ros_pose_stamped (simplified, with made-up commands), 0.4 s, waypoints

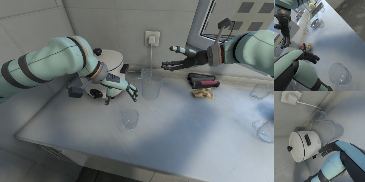R 544 -108 295, 9 99 11, 45 6 -89, 76, tips 12 -5 104, 18 84 105, 3 83 105. L 451 55 180, 1 1 -100, -22 98 1, 81, tips 13 11 103, 18 -89 104, 3 -90 105. Base. Head 0 32. Camera 197 -1 473, 72 0 -70, 0 -100 0
right_pose: {position: {x: 0.5441, y: -0.1078, z: 0.2955}, orientation: {x: -0.656, y: -0.124, z: -0.203, w: 0.716}}
right_gripper: {position: 0.0758}
right_thumb: {thumb_x: 0.0125, thumb_y: -0.0050, thumb_z: 0.1044}
right_index: {index_x: 0.0179, index_y: 0.0839, index_z: 0.1051}
right_middle: {middle_x: 0.0031, middle_y: 0.0831, middle_z: 0.1054}
left_pose: {position: {x: 0.4510, y: 0.0550, z: 0.1797}, orientation: {x: -0.109, y: 0.994, z: 0.003, w: 0.006}}
left_gripper: {position: 0.0806}
left_thumb: {thumb_x: 0.0128, thumb_y: 0.0109, thumb_z: 0.1031}
left_index: {index_x: 0.0182, index_y: -0.0886, index_z: 0.1043}
left_middle: {middle_x: 0.0034, middle_y: -0.0898, middle_z: 0.1052}
base: {forward: 0.0000, left: 0.0000, turn_left: 0.000}
head: {pan: 0.001, tilt: 0.551}

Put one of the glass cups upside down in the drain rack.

right_pose: {position: {x: 0.5440, y: -0.1082, z: 0.2954}, orientation: {x: -0.656, y: -0.124, z: -0.203, w: 0.716}}
right_gripper: {position: 0.0757}
right_thumb: {thumb_x: 0.0126, thumb_y: -0.0048, thumb_z: 0.1044}
right_index: {index_x: 0.0178, index_y: 0.0834, index_z: 0.1049}
right_middle: {middle_x: 0.0031, middle_y: 0.0833, middle_z: 0.1054}
left_pose: {position: {x: 0.4533, y: 0.0293, z: 0.1233}, orientation: {x: -0.138, y: 0.990, z: 0.003, w: 0.007}}
left_thumb: {thumb_x: 0.0129, thumb_y: 0.0103, thumb_z: 0.1031}
left_middle: {middle_x: 0.0035, middle_y: -0.0892, middle_z: 0.1051}
head: {pan: 0.003, tilt: 0.552}
